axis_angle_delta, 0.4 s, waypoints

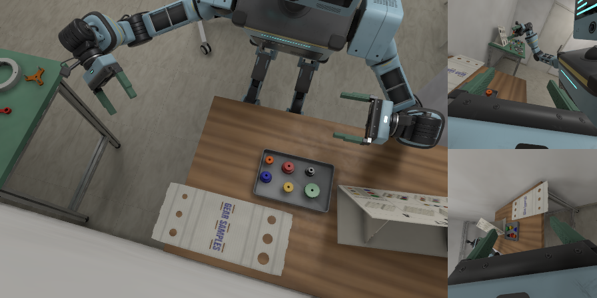R 583 -375 1061, 51 72 -48, 27 -66 -70, 110. L 412 220 1042, 8 -99 -7, -99 -9 14, 110. Base. Camera 887 70 1792, -34 -16 -93, -34 94 -3

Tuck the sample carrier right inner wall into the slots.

right position: 9.4 9.6 -8.5; rotation: -0.40 0.89 0.24 14.5
left position: 0.0 0.0 0.0
base: 0.0 0.0 0.0
